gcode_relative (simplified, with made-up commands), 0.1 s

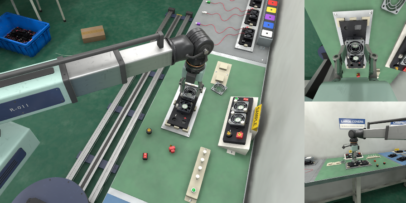R 547 -514 66, 1 1 -100, 0 -100 -1, 49. Base. Camera -75 -612 796, 56 23 -79, 37 -93 0

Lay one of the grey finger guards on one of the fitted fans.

G91 G1 X0.0 Y0.0 Z-3.6 A0.0 B0.0 C0.0 S45.0
